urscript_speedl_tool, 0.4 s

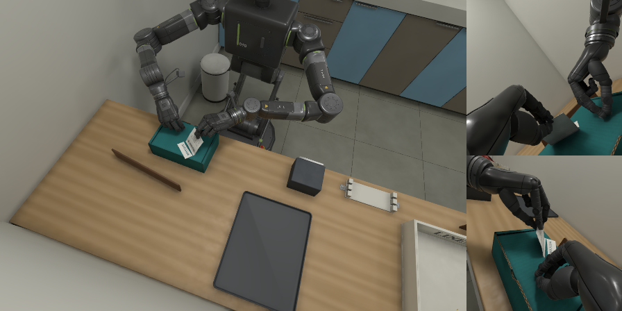R -161 824 584, 28 95 -9, 28 -17 -94, 0, tips 16 42 123, 24 51 125, 6 48 123, -10 42 60, -22 40 54. L -82 773 516, -65 67 -36, 58 74 33, 0, tips 15 -39 124, 23 -49 125, 6 -49 125, -10 -43 56, -22 -41 51. Base. Camera 1772, 6 87 48, 100 -7 0

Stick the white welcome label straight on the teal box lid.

speedl(in_tool([-0.009, 0.026, -0.015, 0.00, 0.00, 0.00]), a=5) # right
rq_move(255) # right
set_thumb([0.000, 0.000, 0.000]) # right
set_index([0.000, 0.000, 0.000]) # right
set_middle([0.000, 0.000, 0.000]) # right
set_ring([0.000, 0.000, 0.000]) # right
set_little([0.000, 0.000, 0.000]) # right
speedl(in_tool([-0.002, -0.011, 0.003, -0.10, -0.04, -0.01]), a=5) # left
rq_move(255) # left
set_thumb([0.000, -0.003, 0.000]) # left
set_index([0.000, 0.000, 0.000]) # left
set_middle([0.000, 0.000, 0.000]) # left
set_ring([0.000, 0.000, 0.000]) # left
set_little([0.000, 0.000, 0.000]) # left
set_base([0.000, 0.000, 0.000])
